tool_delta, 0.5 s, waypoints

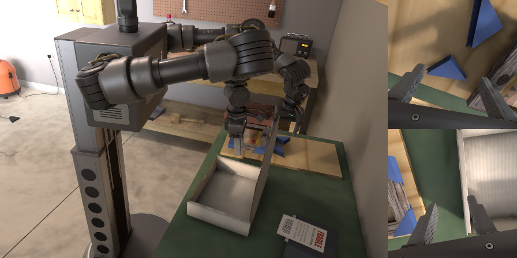R 186 563 841, 16 99 -5, -30 0 -95, 45. L 404 600 1023, 0 99 12, -100 -1 9, 81. Base. Camera 1525, 2 50 86, 100 -4 0

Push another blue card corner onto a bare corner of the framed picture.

R511390519500500500500 L484495506500498496500
